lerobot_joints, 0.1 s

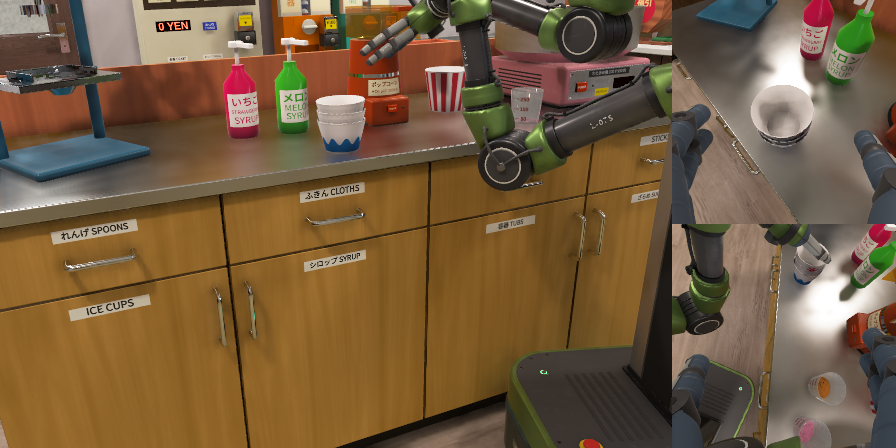R joints 56 97 143 -32 91 -20, 247 -211 1178, 65 11 -76, 44 -86 25, 126, tips 0 -75 146, 12 74 147, -12 74 147. L joints -37 52 117 30 -110 106, 560 -163 1059, 74 -29 -60, -42 -91 -8, 123, tips 0 71 146, 12 -70 147, -12 -70 147. Torso joints 335. Camera 717 1105 1184, -4 -93 -37, -100 5 -4
{"right_j1.pos": 55.7, "right_j2.pos": 97.4, "right_j3.pos": 142.9, "right_j4.pos": -32.5, "right_j5.pos": 90.9, "right_j6.pos": -20.5, "right_grip.pos": 100, "right_thumb_x.pos": 0.0, "right_thumb_y.pos": -74.8, "right_thumb_z.pos": 145.6, "right_index_x.pos": 11.5, "right_index_y.pos": 73.6, "right_index_z.pos": 146.7, "right_middle_x.pos": -11.5, "right_middle_y.pos": 73.6, "right_middle_z.pos": 146.7, "left_j1.pos": -36.6, "left_j2.pos": 51.5, "left_j3.pos": 116.6, "left_j4.pos": 29.7, "left_j5.pos": -110.4, "left_j6.pos": 105.5, "left_grip.pos": 98, "left_thumb_x.pos": 0.0, "left_thumb_y.pos": 70.8, "left_thumb_z.pos": 145.7, "left_index_x.pos": 11.5, "left_index_y.pos": -69.5, "left_index_z.pos": 146.6, "left_middle_x.pos": -11.5, "left_middle_y.pos": -69.7, "left_middle_z.pos": 146.9, "t1.pos": 334.8}

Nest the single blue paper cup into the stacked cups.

{"done": true}
